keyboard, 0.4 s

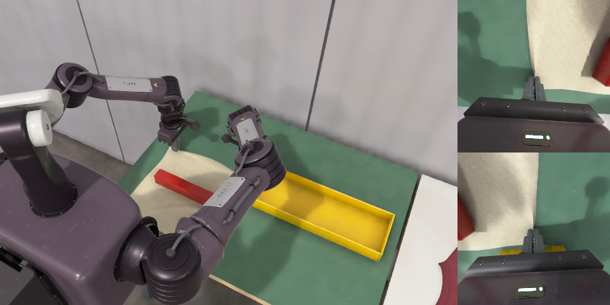R 69 1148 839, 0 100 0, 48 0 88, 2. L -180 1148 972, 0 100 0, -48 0 -88, 2. Base. Camera 1162, 0 77 64, 100 0 0

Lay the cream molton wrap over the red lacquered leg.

R> a1 r6 s2 x2 L> a1 r5 s2 x2
